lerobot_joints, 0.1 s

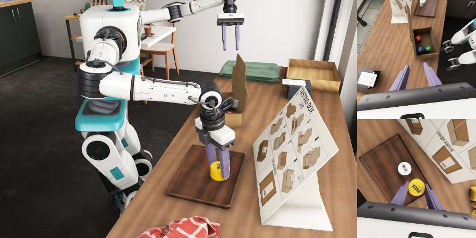R joints 86 92 -95 92 95 -72 -28, 394 -552 94, 16 8 -98, 46 -89 0, 52. L joints 89 36 -67 60 106 -97 -65, 579 192 266, -2 -50 -87, -100 4 0, 50. Torso joints 353. Base. Camera 224 -1336 685, 5 88 -47, 100 -7 -1
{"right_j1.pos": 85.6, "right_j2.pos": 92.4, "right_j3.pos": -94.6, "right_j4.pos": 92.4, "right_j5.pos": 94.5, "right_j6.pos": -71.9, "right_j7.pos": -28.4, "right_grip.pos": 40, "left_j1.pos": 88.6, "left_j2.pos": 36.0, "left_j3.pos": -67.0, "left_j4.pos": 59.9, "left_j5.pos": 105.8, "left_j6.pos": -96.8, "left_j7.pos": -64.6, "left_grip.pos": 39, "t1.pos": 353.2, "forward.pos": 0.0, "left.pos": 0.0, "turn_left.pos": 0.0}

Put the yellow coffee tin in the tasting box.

{"right_j1.pos": 85.8, "right_j2.pos": 92.4, "right_j3.pos": -94.3, "right_j4.pos": 92.3, "right_j5.pos": 94.6, "right_j6.pos": -72.6, "right_j7.pos": -28.5, "right_grip.pos": 33, "left_j1.pos": 88.6, "left_j2.pos": 36.0, "left_j3.pos": -67.0, "left_j4.pos": 60.0, "left_j5.pos": 105.8, "left_j6.pos": -96.8, "left_j7.pos": -64.5, "left_grip.pos": 39, "t1.pos": 353.2, "forward.pos": 0.0, "left.pos": 0.0, "turn_left.pos": 0.0}
